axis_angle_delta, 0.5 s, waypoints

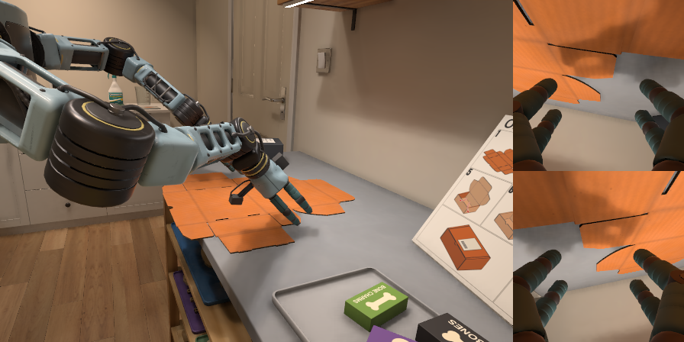R 621 -173 49, 68 15 -71, -2 98 19, 71, tips 19 -45 132, 19 43 133, -19 43 133, -19 -43 133. L 623 167 48, 68 -17 -72, 4 98 -19, 81, tips 19 48 131, 19 -49 131, -19 -49 131, -19 49 131. Base. Camera 261 -812 335, 38 88 -28, 92 -39 3

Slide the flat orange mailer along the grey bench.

right position: -3.3 0.1 -1.8; rotation: -0.14 0.94 0.31 1.5; gripper: 8.1; thumb: 0.0 -0.4 -0.2; index: 0.0 0.6 -0.2; middle: 0.0 0.6 -0.2; ring: 0.0 -0.6 -0.2
left position: -4.8 0.0 -1.7; rotation: 0.22 0.97 -0.05 2.3; gripper: 8.1; thumb: 0.0 0.0 0.0; index: 0.0 0.0 0.0; middle: 0.0 0.0 0.0; ring: 0.0 0.0 0.0
base: 0.0 0.0 0.0
